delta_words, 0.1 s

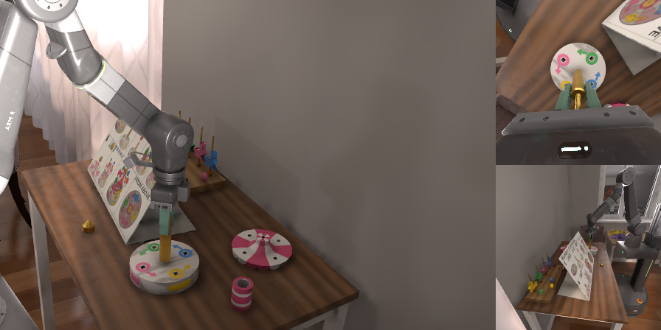R -118 637 931, -1 100 0, 13 0 99, 25. Base. Camera 1570, 5 45 89, 99 -10 0

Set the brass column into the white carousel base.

R down 1 near 2 cw 28 close 25
